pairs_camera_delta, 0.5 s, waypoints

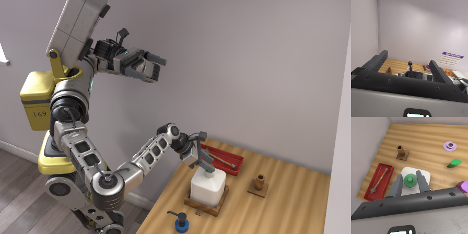R 124 169 1144, 71 55 44, 1 62 -79, 36. L -73 -157 1052, 86 36 -36, -50 50 -70, 110. Base. Camera 1020, 0 -79 -61

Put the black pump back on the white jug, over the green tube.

R: position x=-56 y=+20 z=-61 rotation rx=+0.0 ry=-1.6 rz=+5.5 grip=+10 | L: position x=-1 y=+0 z=+0 | base forward=+0 left=+0 turn_left=+0.0
